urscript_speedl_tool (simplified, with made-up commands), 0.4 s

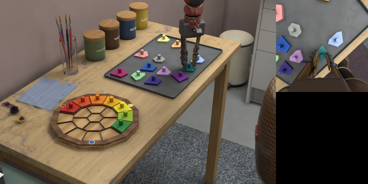R 204 831 1556, -1 100 1, 97 1 23, 27. Base. Camera 1721, 0 53 85, 100 0 0

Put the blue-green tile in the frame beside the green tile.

speedl(in_tool([0.000, 0.000, 0.007, 0.00, 0.00, 0.00]), a=5)
rq_move(255)
set_base([0.000, 0.000, 0.000])
